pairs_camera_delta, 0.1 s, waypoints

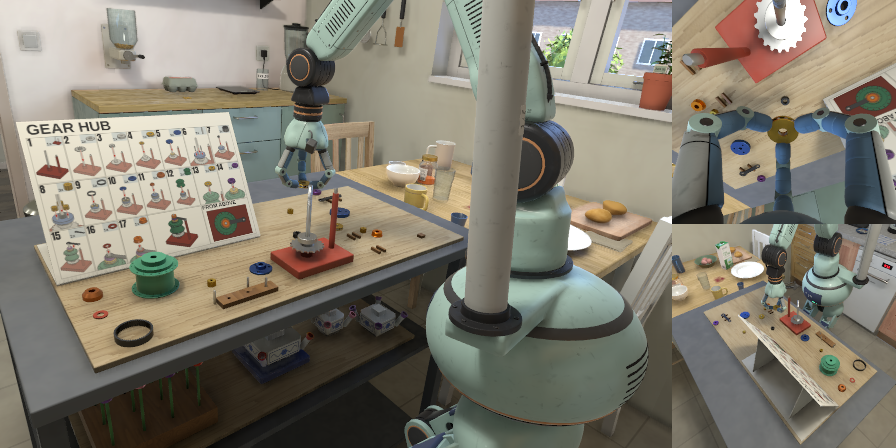R -73 -82 1009, -9 91 40, -93 -22 29, 28, tips 0 -23 131, 18 11 131, -19 10 131. Base. Camera 466, 8 -92 -39

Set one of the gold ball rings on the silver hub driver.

position x=+5 y=-9 z=-30 rotation rx=-0.9 ry=-0.2 rz=-0.4 grip=-15 thumb thumb_x=+0 thumb_y=+11 thumb_z=-7 index index_x=-15 index_y=-11 index_z=-11 middle middle_x=+18 middle_y=-9 middle_z=-12 | base forward=+0 left=+0 turn_left=+0.0
